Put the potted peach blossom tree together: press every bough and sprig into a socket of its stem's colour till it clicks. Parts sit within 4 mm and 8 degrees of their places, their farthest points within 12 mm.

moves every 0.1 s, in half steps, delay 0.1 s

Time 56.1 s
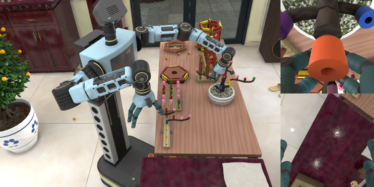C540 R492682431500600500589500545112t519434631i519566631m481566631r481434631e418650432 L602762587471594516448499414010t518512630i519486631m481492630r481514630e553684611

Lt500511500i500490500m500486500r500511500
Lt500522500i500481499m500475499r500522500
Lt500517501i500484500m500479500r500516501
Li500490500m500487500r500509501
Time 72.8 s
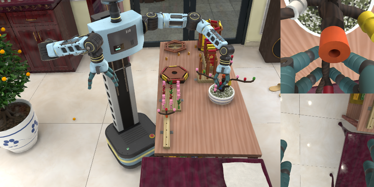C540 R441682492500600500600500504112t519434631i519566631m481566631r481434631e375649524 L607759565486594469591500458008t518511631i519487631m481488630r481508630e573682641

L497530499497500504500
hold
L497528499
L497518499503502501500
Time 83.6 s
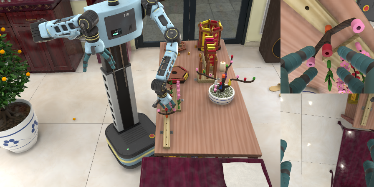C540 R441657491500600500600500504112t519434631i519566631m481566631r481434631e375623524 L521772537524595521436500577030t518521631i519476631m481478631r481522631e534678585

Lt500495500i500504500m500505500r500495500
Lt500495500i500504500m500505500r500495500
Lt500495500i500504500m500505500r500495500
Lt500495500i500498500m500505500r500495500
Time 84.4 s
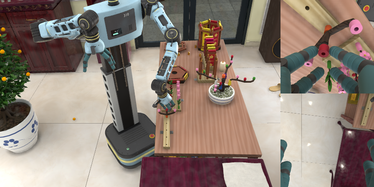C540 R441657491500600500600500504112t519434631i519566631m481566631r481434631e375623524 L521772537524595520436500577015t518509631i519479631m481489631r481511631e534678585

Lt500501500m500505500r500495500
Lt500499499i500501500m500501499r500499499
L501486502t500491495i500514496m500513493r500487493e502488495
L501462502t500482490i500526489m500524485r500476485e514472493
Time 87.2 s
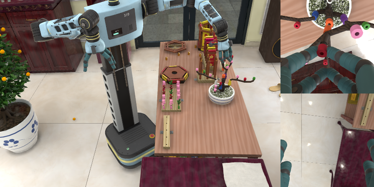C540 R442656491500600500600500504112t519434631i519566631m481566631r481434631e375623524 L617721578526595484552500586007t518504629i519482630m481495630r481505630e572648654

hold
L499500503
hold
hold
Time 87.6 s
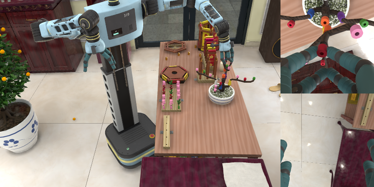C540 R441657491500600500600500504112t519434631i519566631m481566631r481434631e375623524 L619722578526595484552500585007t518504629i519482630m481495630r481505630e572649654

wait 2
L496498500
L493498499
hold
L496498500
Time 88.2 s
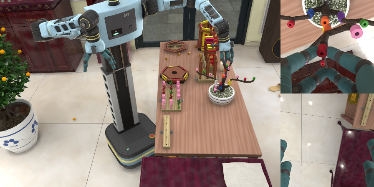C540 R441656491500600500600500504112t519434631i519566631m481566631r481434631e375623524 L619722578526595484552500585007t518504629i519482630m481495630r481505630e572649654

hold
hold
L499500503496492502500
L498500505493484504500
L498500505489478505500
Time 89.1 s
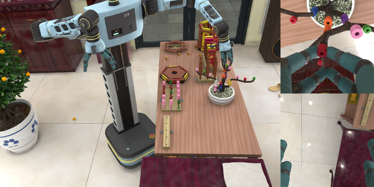C540 R441656491500600500600500504112t519434631i519566631m481566631r481434631e375623524 L618723579526595481541507591007t518504629i519482630m481495630r481505630e572649655

L498520501
L498516501
Lt501483491i499531483
hold
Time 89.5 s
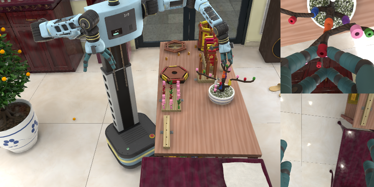C540 R441657491500600500600500504112t519434631i519566631m481566631r481434631e375623524 L619726578526595481539508592007t518504629i519482630m481495630r481505630e572650655

hold
hold
L496512502
L498524501499500498500
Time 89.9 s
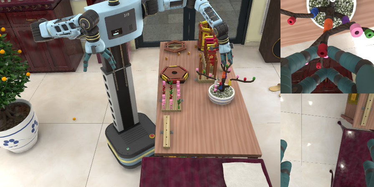C540 R441656491500600500600500504112t519434631i519566631m481566631r481434631e375623524 L619726579526595481539508592007t519505630i519482630m481495630r481505630e572650655

L498528501500500496500
L500522500499500494500
L498518501e504498489
L500522500500500496500
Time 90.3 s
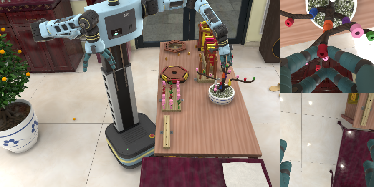C540 R441656491500600500600500504112t519434631i519566631m481566631r481434631e375623524 L619729578528594481539507592007t519505630i519482630m481495630r481505630e572650654

L502524499500500496500
L502526499
L503528501500500496500t500481489i500528486
L503528501
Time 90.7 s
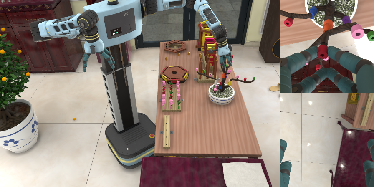C540 R441656492500600500600500504112t519434631i519566631m481566631r481434631e375623524 L618730578530593480539507592006t519505630i519483629m481495630r481505630e573650653

L503528501
L502526499
L502516499502500504500
L500504500503500505500
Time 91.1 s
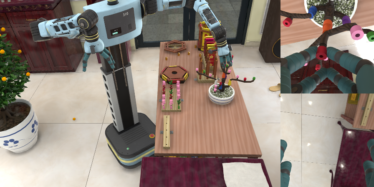C540 R440656492500600500600500504112t519434631i519566631m481566631r481434631e375623524 L618730579531593480539507592006t518504629i519482629m481495630r481505630e573650653

L500496500502500508500
L498490501501500506500
L496488502
L496490500
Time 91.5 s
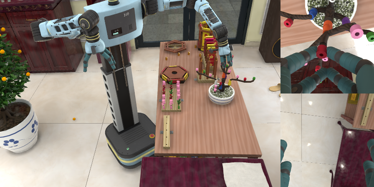C540 R442657491500600500600500504112t519434631i519566631m481566631r481434631e375623524 L619730579527594481539507592007t519504629i519481630m481495630r481505630e573650653

R495498503 L496492500500500500500
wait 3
Lt500490495i500516494m500515492r500485492
Lt499500500i500500499m500501500r500501500
Lt500502500i500498500m500498500r500502500
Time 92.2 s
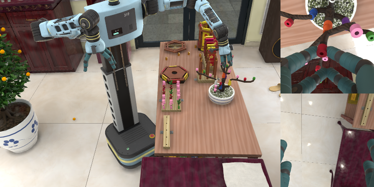C540 R442656491500600500600500504112t519434631i519566631m481566631r481434631e375623524 L619729579526595481539507592008t519505629i519481630m481495630r481505630e572650654

Lt500504500i500496500m500496500r500504500
Lt500513500i500490500m500488500r500512500
Lt500526500i500478501m500476501r500524501
Lt500524501i500483501m500477501
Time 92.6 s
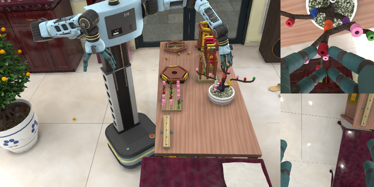C540 R441656491500600500600500504112t519434631i519566631m481566631r481434631e375623524 L618729578526595481539508592023t519513630i519475630m481488630r481513630e572650654

Lt500515500i500491500r500516500
Lt500505501i500502500r500508500
Li500505500
L494486501
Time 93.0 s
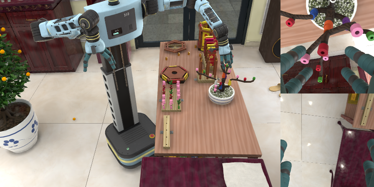C540 R441656491500600500600500504112t519434631i519566631m481566631r481434631e375623524 L619729578526595481539508592054t519533631i519462631m481469631r481531631e572650654

L489464501m500499500
L466458494499494503500
L429472486499486507500
L393496477498476510500
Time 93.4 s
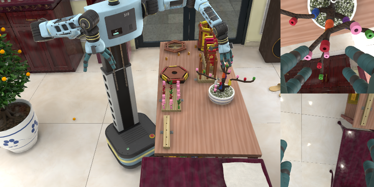C540 R441656491500600500600500504112t519434631i519566631m481566631r481434631e375623524 L617725578526595481538508592051t519533631i519466631m481468631r481532631e572649655

L371516472498468514500
Re503500501 L362532468499462516500e507496468
L360542468497458517500e508496452
L360548468498456519500
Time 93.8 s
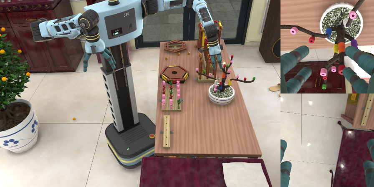C540 R441656491500600500600500504112t519434631i519566631m481566631r481434631e375623524 L599726574523596484523511597051t519533631i519466631m481467631r481532631e572649654

L361550470500456518500
L359552471500456518500
L359554471500456518500
L362556472499456516500e498516414
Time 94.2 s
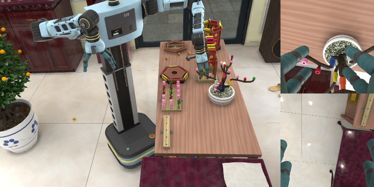C540 R441656491500600500600500504112t519434631i519566631m481566631r481434631e375623524 L577734568517598488498512599051t519533631i519466631m481467631r481532631e574649645

L363558471501456515500e493522408
L363558471501454515500e486524398
L363560471503454514500e478534397
L363562471503454514500
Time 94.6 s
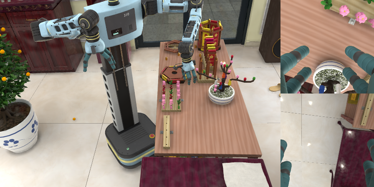C540 R441656491500600500600500504112t519434631i519566631m481566631r481434631e375623524 L555744563512599492472511596051t519533631i519466631m481467631r481532631e573652630

L365562470503456514500
L369566473504456513500
L371568474504456513500
L381568476503460512500e445560424
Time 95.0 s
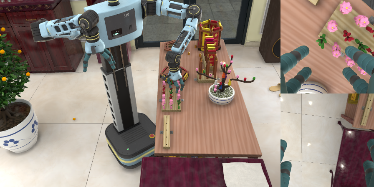C540 R441656491500600500600500504112t519434631i519566631m481566631r481434631e375623524 L530755558505600498446505584051t519533631i519466631m481467631r481532631e566663611

L396568480503466510500
L421562483501476506500
L446554489500486504500
L469540495
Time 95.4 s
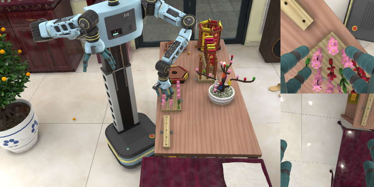C540 R441657491500600500600500504112t519434631i519566631m481566631r481434631e375623524 L516765554501600501433500574051t519533631i519466631m481467631r481532631e559670603

L484524499
hold
hold
L501500502
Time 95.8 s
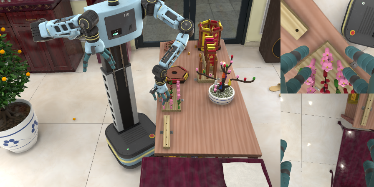C540 R441656491500600500600500504112t519434631i519566631m481566631r481434631e375623524 L511770553500600500431500572051t519533631i519466631m481467631r481532631e555674600

hold
hold
hold
L502498504
L504500505
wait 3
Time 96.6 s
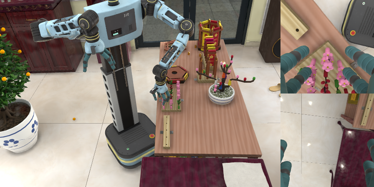C540 R441657491500600500600500504112t519434631i519566631m481566631r481434631e375623524 L512771554500600500431500572051t519533631i519466631m481467631r481532631e556674601

hold
L499518503500498500500t500495500i500505500m500505500r500495500
L497540504
L497562504t500494500i500505500m500505500r500495500
L500574504t500494500i500505500m500505500r500495500e469540491
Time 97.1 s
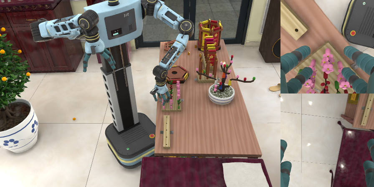C540 R441656491500600500600500504112t519434631i519566631m481566631r481434631e375623524 L512773554500600500430500572045t519530632i519469631m481470631r481530631e555675601

L499574503t500494500i500506500m500505500r500495500e469538491
L500566504t500494500i500506500m500505500r500495500e470534493
L501550502t500494500i500506500m500505500r500494500
L501536502t500494500i500506500m500505500r500495500
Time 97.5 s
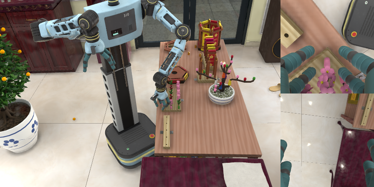C540 R441657491500600500600500504112t519434631i519566631m481566631r481434631e375623524 L512785554500600501430499572032t519523632i519475631m481475631r481525631e550681599

Lt500494500i500506500m500505500r500495500
Lt500494500i500506500m500505500r500495500
Lt500494500i500506500m500505500r500495500
Lt500494500i500506500m500505500r500495500
